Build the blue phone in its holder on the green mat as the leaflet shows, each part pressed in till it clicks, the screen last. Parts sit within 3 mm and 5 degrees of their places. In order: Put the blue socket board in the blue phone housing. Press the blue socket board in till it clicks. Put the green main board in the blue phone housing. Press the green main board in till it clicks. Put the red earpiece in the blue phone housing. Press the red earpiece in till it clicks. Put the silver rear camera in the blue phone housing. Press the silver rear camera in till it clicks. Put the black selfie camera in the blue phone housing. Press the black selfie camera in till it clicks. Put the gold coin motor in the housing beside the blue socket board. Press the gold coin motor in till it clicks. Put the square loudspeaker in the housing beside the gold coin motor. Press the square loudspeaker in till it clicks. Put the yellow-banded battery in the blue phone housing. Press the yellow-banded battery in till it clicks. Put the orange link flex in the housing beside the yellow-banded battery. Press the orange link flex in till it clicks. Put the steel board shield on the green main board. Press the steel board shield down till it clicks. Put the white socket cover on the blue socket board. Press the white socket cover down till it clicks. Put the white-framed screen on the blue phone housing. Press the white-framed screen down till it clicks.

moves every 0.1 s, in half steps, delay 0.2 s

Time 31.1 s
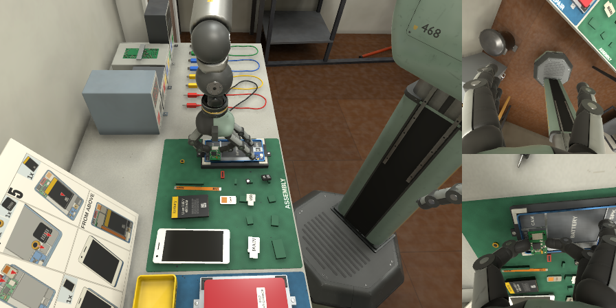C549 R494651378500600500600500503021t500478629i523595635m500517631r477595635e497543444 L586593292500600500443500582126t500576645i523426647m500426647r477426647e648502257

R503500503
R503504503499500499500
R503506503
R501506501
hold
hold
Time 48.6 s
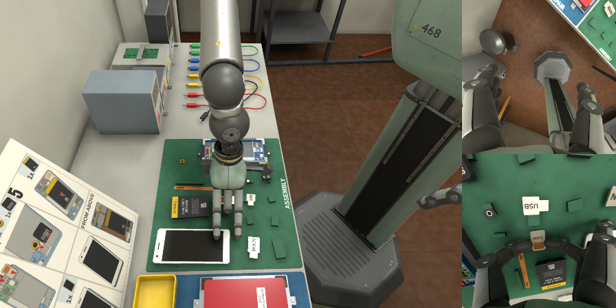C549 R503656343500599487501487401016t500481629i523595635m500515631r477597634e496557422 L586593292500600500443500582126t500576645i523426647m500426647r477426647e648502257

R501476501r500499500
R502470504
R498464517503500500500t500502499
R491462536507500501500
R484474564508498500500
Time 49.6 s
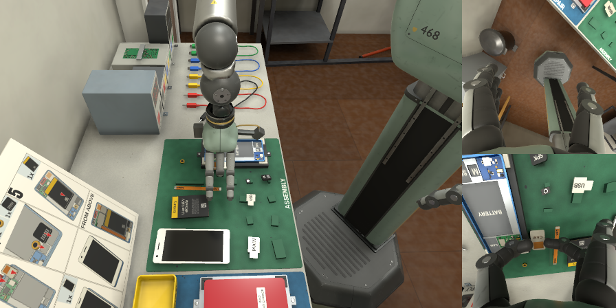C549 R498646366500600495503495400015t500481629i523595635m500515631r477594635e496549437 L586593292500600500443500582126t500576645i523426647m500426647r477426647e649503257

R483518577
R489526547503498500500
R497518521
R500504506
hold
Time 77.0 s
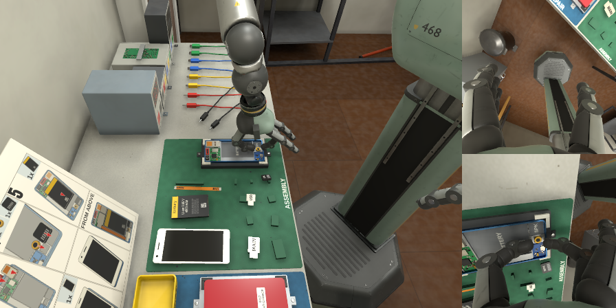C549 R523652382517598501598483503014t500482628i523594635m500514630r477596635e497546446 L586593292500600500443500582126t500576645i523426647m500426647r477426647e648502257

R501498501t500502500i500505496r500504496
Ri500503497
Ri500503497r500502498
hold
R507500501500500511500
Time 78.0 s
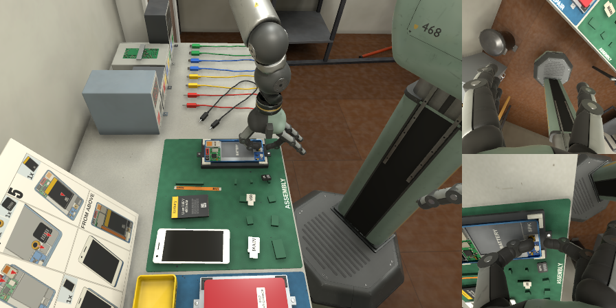C549 R527652382501600500600499504013t500484629i523603629m500514630r477602629e496546442 L586593292500600500443500582126t500576645i523426647m500426647r477426647e648502257

R503514503i500501499
Rt500498503
hold
Rt500497505
Rt500497506
R504502504t500491506m500505500
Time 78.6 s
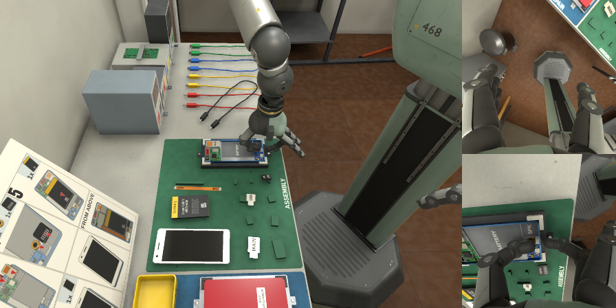C549 R526654382499600499600501503011t500485626i523601630m500514630r477602629e496548441 L586593292500600500443500582126t500576645i523426647m500426647r477426647e648502257

R504486504t500489506m500506500
R505472480501496499500t500488505m500505500
R503462438500490500500t500493502e495470432
R504476411500486500500t500500499
R505504401501486499500t500503498
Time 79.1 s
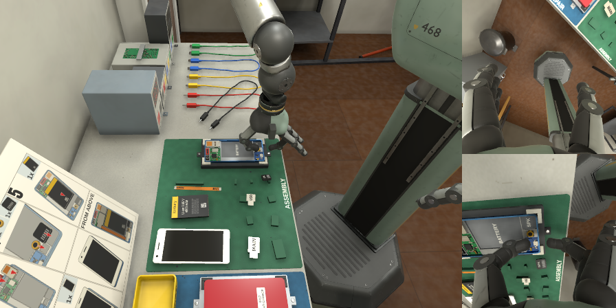C549 R527650379500600500600500506025t500476631i523601630m500519630r477602629e496546439 L586593292500600500443500582126t500576645i523426647m500426647r477426647e648502257

R507520422501488499500t500503498
R504512463
hold
hold
hold
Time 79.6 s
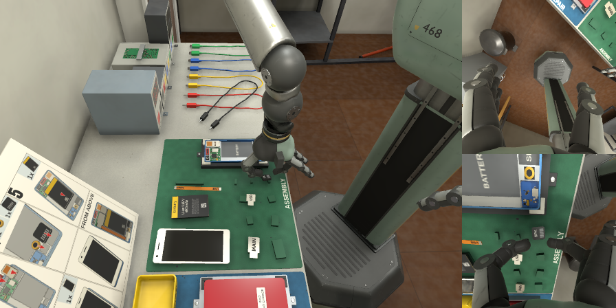C549 R528650360500600501599500515024t500478629i523601630m500520631r477602629e496545418 L586593292500600500443500582126t500576645i523426647m500426647r477426647e648502257

hold
hold
R499500501
hold
hold
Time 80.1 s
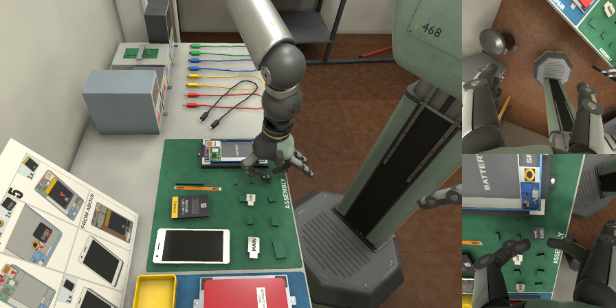C549 R528650360500600500599500515024t500478629i523601630m500520631r477602629e496545419 L586593292500600500443500582126t500576645i523426647m500426647r477426647e648502257

hold
hold
R500514503
R500528503500502500500
R501524501
R501514501
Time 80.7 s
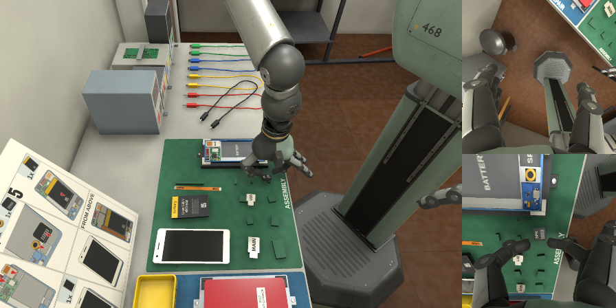C549 R527652361500600500599500515024t500478629i523601630m500520631r477602629e496546419 L586593292500600500443500582126t500576645i523426647m500426647r477426647e648502257

hold
R501500501
hold
hold
hold
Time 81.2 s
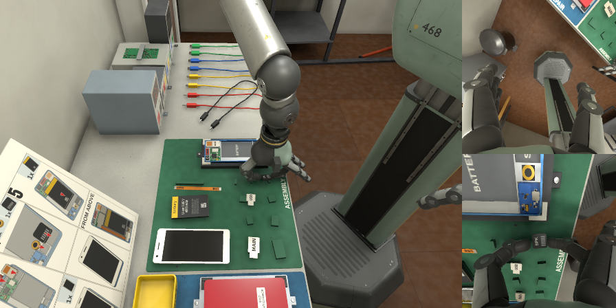C549 R527656361500600500599500514024t500478629i523601630m500520631r477602629e496549418 L586593292500600500443500582126t500576645i523426647m500426647r477426647e648502257

Rt500501500m500498500
Rt500504500m500495500
hold
Rt500505500m500495500
Rt500500499m500499500
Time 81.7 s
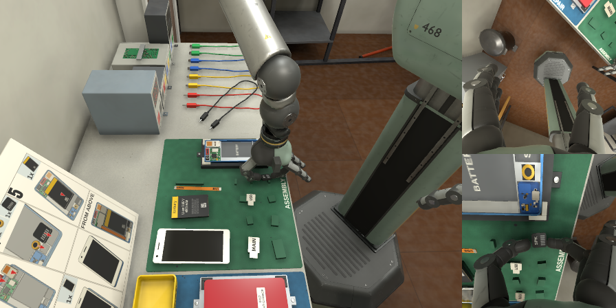C549 R527656361500600500599500514022t500478629i523601630m500518631r477602629e496549418 L586593292500600500443500582126t500576645i523426647m500426647r477426647e648502257

Rt500500499i500499500m500498499r500498502
Ri500499501r500496503
Rt500501499i500498501m500497499r500496504
Rr500495504
Ri500499500r500496503
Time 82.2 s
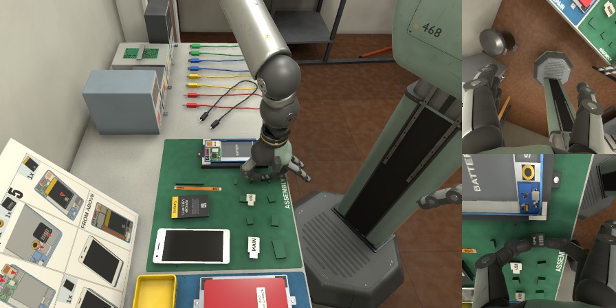C549 R527655361500600500599500514018t500480629i523599632m500516630r477601630e496549418 L586593292500600500443500582126t500576645i523426647m500426647r477426647e648502257

Rt500502499i500497502r500497502
R501496501r500498501
R501478501
R500460503
R499454516499502501500
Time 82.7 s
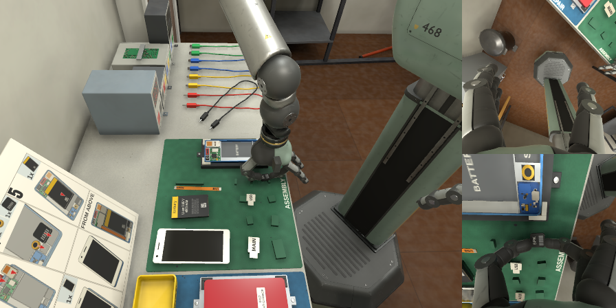C549 R527655361500600500599500514017t500480629i523596634m500515630r477596635e496548418 L586593292500600500443500582126t500576645i523426647m500426647r477426647e648502257

R497458533500504500500e498472534
R492474558500506500500e498476558
R489490580500508500500
R486502588500508500500
R487508584500508500500
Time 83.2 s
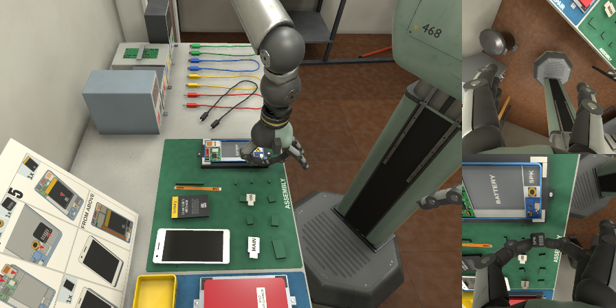C549 R526646367500600500599500511017t500480629i523596635m500515631r477595635e496542427 L586593292500600500443500582126t500576645i523426647m500426647r477426647e648502257

R492518567500506500500
R496524543500504500500
R499516518
hold
hold
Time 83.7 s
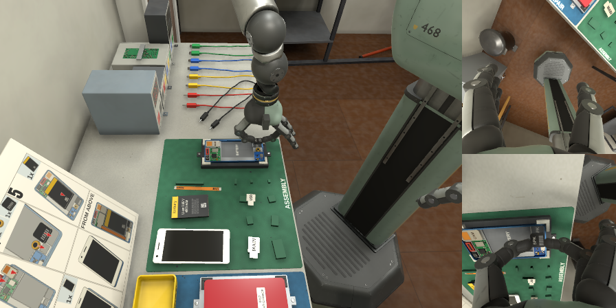C549 R523649386500600499600500505017t500480629i523596635m500515631r477595635e498544448 L586593292500600500443500582126t500576645i523426647m500426647r477426647e648502257

R501498501
R501500501
R501506501500502500500
R501514501
R501512501
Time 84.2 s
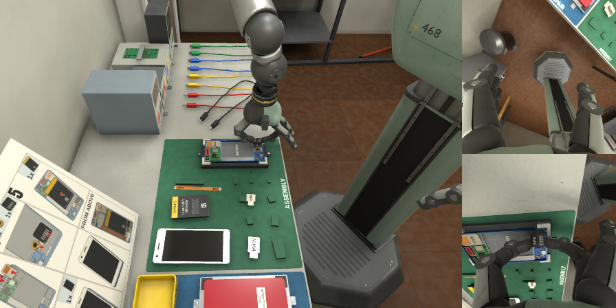C549 R523650387500600499600500505017t500480629i523596635m500515631r477595635e498545448 L586593292500600500443500582126t500576645i523426647m500426647r477426647e648502257

R501506501
Ri500499501
hold
hold
Rt500501500m500499500
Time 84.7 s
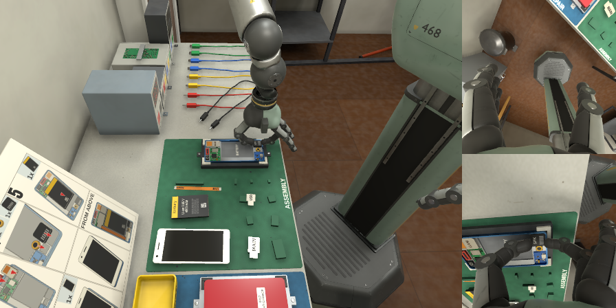C549 R523652387500600500600500504017t500481629i523595635m500515630r477595635e498546448 L586593292500600500443500582126t500576645i523426647m500426647r477426647e648502257

Rt500500499i500501499m500499500
Rt500499500m500501500
hold
Rt500498500m500502500
Rt500498500m500503500
hold
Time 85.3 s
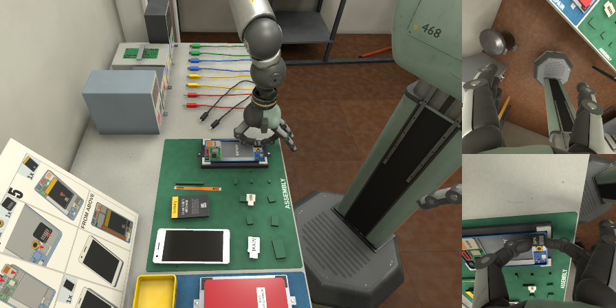C549 R523652387500600500600500504017t500480629i523595635m500515630r477595635e498546448 L586593292500600500443500582126t500576645i523426647m500426647r477426647e648502257

Rm500503501
R501496501
R501490501m500502501
R501488499i500501499m500502500r500501499
R501492499i500504497m500501500r500505497
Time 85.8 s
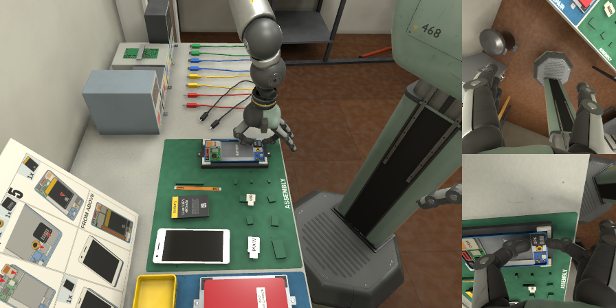C549 R523652387500600500600500504022t500478628i523596634m500518630r477595635e498546448 L586593292500600500443500582126t500576645i523426647m500426647r477426647e648502257

R501496501i500505496r500506496
Rt500501501r500505496
Ri500504497r500503497
hold
Rr500502498
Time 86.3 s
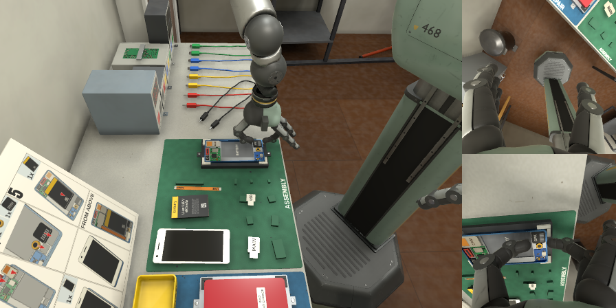C549 R523651387500600500600500504023t500478629i523600631m500520631r477601631e498546449 L586593292500600500443500582126t500576645i523426647m500426647r477426647e648502257

R503498500
hold
Rr500503498
hold
Rr500504496
R499500501r500503497
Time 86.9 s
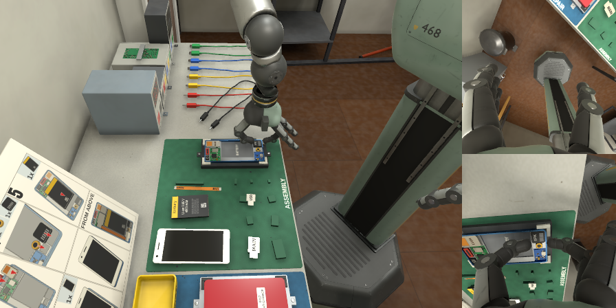C549 R523651387500600500600500504022t500479629i523603629m500520631r477598633e498546448 L586593292500600500443500582126t500576645i523426647m500426647r477426647e648502257

R485500502
R470504502
R476512502
R493518502
R500520500e495502487
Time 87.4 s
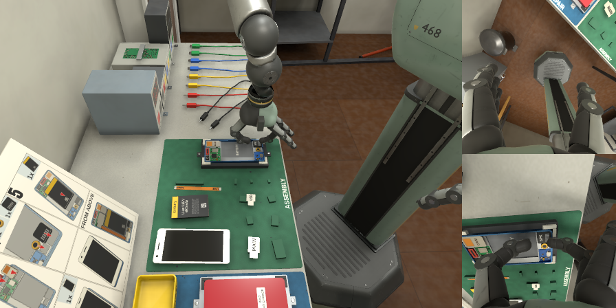C549 R520651387500600500600500504022t500479629i523603629m500520631r477602629e498546450 L586593292500600500443500582126t500576645i523426647m500426647r477426647e648502257

R500520500e497502489
R497516500e497508494
Rt500501499i500499501m500501503r500499501
Ri500497503r500497503
Rr500495504
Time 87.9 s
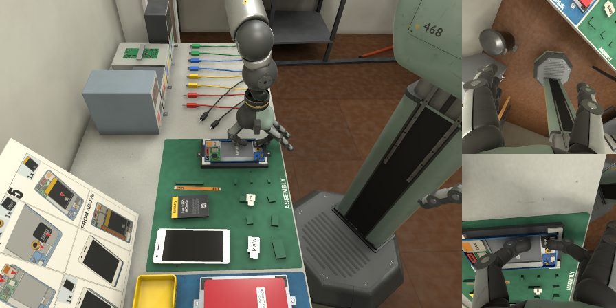C549 R519654387500600499600500504021t500479629i523603629m500519626r477602629e498546449 L587593292500600500443500582126t500576645i523426647m500426647r477426647e648502257

R499510501m500501504r500495504
R499494501t500496503i500499500m500504507r500498501
R497476500501500501500t500488506i500501499m500512510r500503498
R491462489501490501500t500483507i500503497m500517510r500505496
R485460475499476501500t500484506m500514506
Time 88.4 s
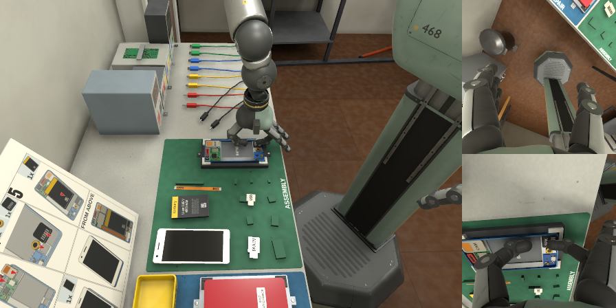C549 R518653387501600500600499504022t500480628i523599632m500520628r477597634e498546450 L586593292500600500443500582126t500576645i523426647m500426647r477426647e648503257

R467472453499454501500r500502498
R452490434500436500500r500502498
R443498423500428500500r500503497e490484425
R441500420500424500500e493482422
R441498420500422500500e497488418
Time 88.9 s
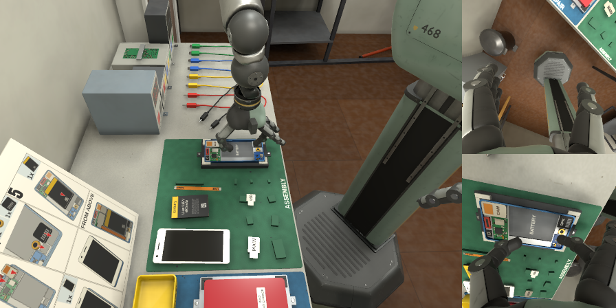C549 R511646377500600500593500536056t500463636i523602629m500537638r477600631e497541442 L586593292500600500443500582126t500576645i523426647m500426647r477426647e648502257

R443498423500422500500e501490419
R443498423499422501500r500504497e506490418
R443498423497424500500e511490415
R443498423497426500500r500503498
R445502427497430500500
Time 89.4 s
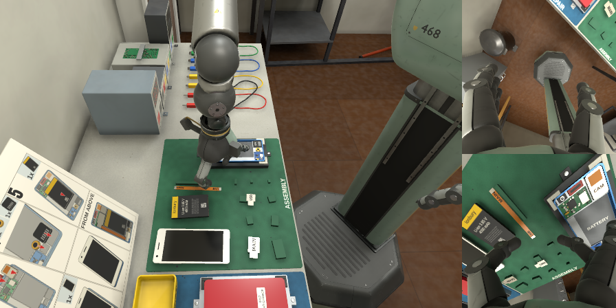C549 R495646355501600501546499589058t500461636i523602629m500537638r477601631e496537421 L586593292500600500443500582126t500576645i523426647m500426647r477426647e648502257

R460514449499446501500
R475526468499464501500r500499501
R488518486499484501500
hold
hold
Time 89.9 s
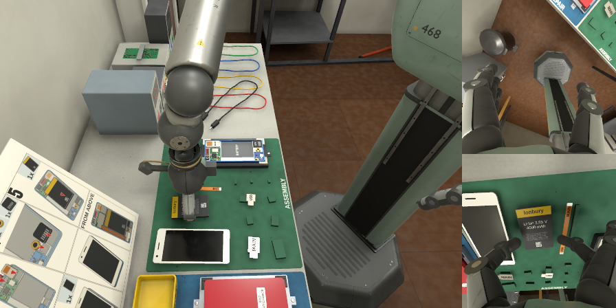C549 R482649338501600500493500600058t500461636i523602629m500537638r477602630e500538402 L586593292500600500443500582126t500576645i523426647m500426647r477426647e648502257

hold
R500510503
R500520503
R500518503e499528499
R500510503e497526503
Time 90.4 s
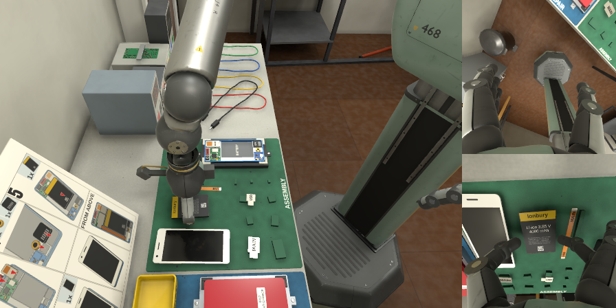C549 R482651338500600500491500600058t500461636i523602629m500537638r477602629e501539401 L586593292500600500443500582126t500576645i523426647m500426647r477426647e648502257

hold
hold
hold
hold
Rt500503495m500497495
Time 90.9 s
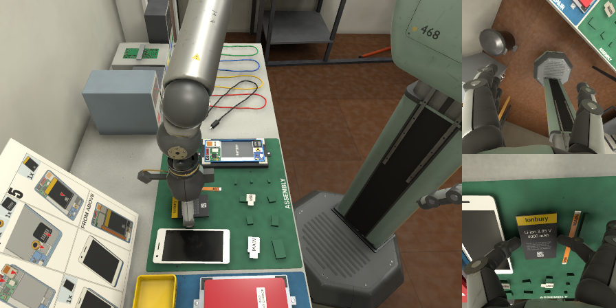C549 R482653338500600500491500600058t500461636i523602629m500537638r477602629e500543401 L586593292500600500443500582126t500576645i523426647m500426647r477426647e649503257

Rt500505493m500495493
hold
Rt500502499m500499501
Rt500500504i500496504m500497503r500498502
Rt500501502i500494505m500496500r500495504
Ri500494505r500494505
Ri500494505r500494505
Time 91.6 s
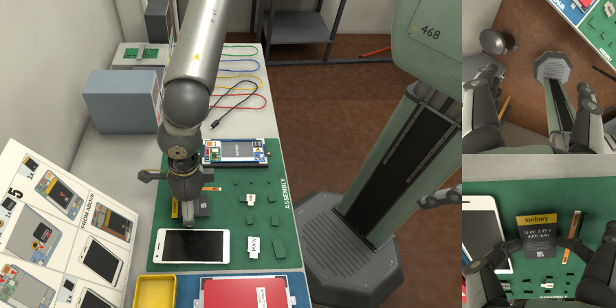C549 R481653338500600500491500600050t500465632i523601630m500533634r477602630e500543401 L586593292500600500443500582126t500576645i523426647m500426647r477426647e649503257

R501500501t500502499i500494505m500496498r500494505
R501498501i500494504
Ri500498501r500498501
R501496501
Ri500498501
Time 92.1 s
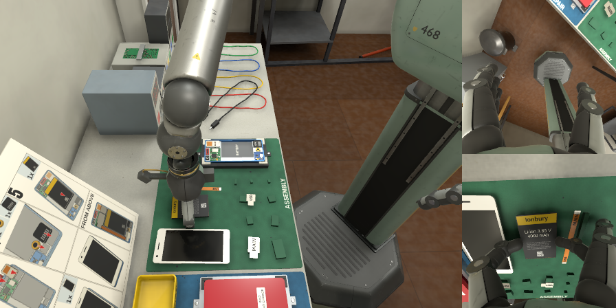C549 R481653338500600500491500600049t500466632i523592638m500532632r477593637e500543401 L586593292500600500443500582126t500576645i523426647m500426647r477426647e648503257

Ri500495503m500496498
hold
hold
R500486503
R503474506
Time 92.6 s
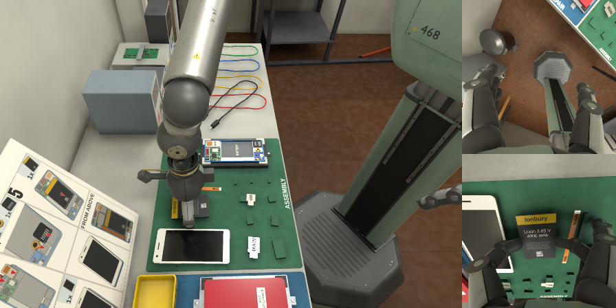C549 R482653338500600500491500600048t500465632i523588640m500531632r477589640e500543401 L586593292500600500443500582126t500576645i523426647m500426647r477426647e649503257

R510466515
R518464530t500503499i500499501
R534476554
R547490576500502500500
R554498589
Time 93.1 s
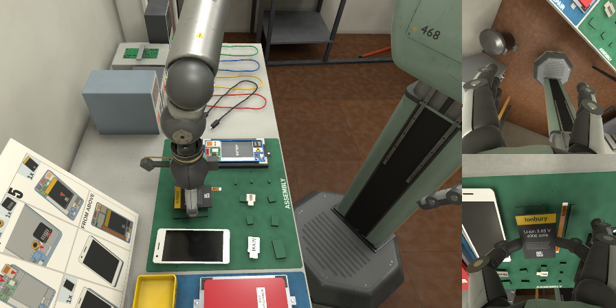C549 R484646342500600500491500600048t500465632i523587640m500531631r477589640e499538406 L586593292500600500443500582126t500576645i523426647m500426647r477426647e649503257

R556498590500502500500
R557500589500502500500
R558500590e500494576
R555498587500504500500e504494572
R552500579e505512571
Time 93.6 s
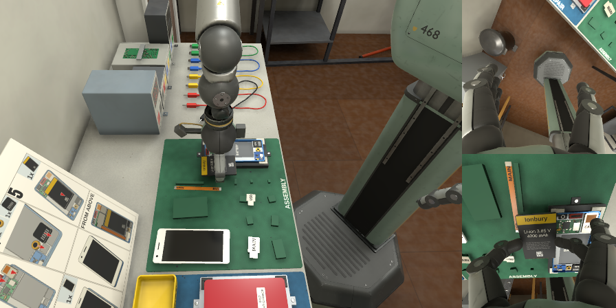C549 R499646366500600500493500600048t500465632i523587641m500532631r477589640e496536429 L586593292500600500443500582126t500576645i523426647m500426647r477426647e649503257

R540514562e505534556
R525524540
R512518519
hold
hold
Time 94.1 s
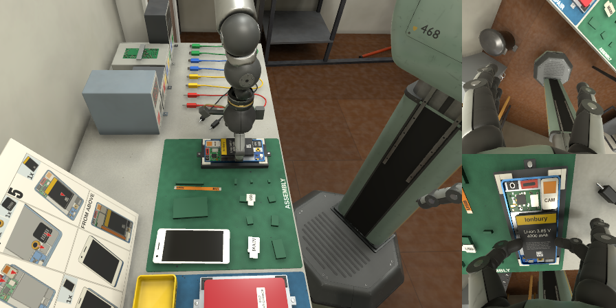C549 R509650383500600500495500600048t500465632i523587641m500532631r477589640e497540446 L586593292500600500443500582126t500576645i523426647m500426647r477426647e648503257

R501498501
hold
R501502501500502500500
R503508500
R503508500
